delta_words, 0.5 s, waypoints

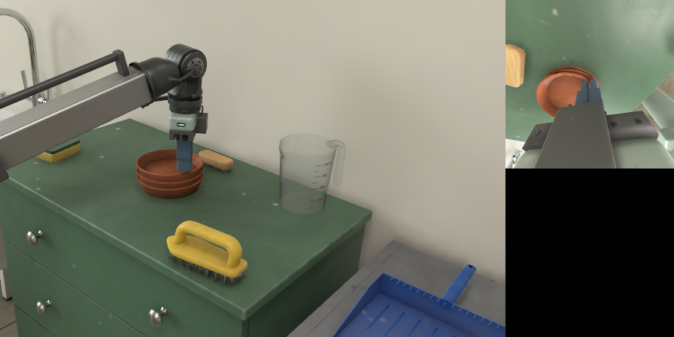R -117 508 1082, 0 100 0, -5 0 -100, 5. Camera 591, 2 43 90, 100 -6 0

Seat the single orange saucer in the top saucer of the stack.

R left 1 down 12 away 1 tipaway 0 open 3
